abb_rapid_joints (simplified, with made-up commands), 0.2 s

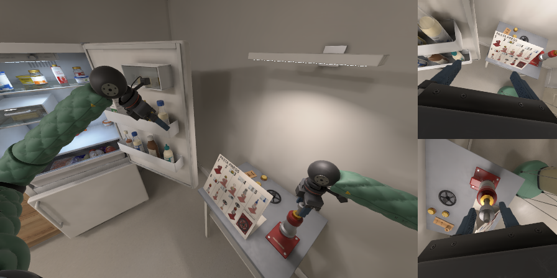R joints 52 66 -63 131 -107 92 158, 562 -302 1116, 0 1 -100, -99 13 0, 52. L joints 49 64 -19 134 -99 93 20, 617 321 1438, 52 -28 -81, -56 -82 -8, 110. Torso joints 905. Base. Camera 149 18 1685, 83 16 -54, 19 -98 0
T_ROB_R: MoveAbsJ [52.0,65.8,-63.3,130.7,-106.8,92.5,158.3], v10, fine, tool0;
T_ROB_R: g_MoveTo 52.0;
T_ROB_L: MoveAbsJ [48.7,63.8,-18.9,134.2,-99.3,93.4,20.2], v10, fine, tool0;
T_ROB_L: g_MoveTo 110.0;
Set_torso [905.0];
Set_base [0.0,0.0,0.0];

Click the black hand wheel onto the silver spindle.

T_ROB_R: MoveAbsJ [52.2,65.8,-63.1,130.7,-106.6,92.7,158.4], v20, fine, tool0;
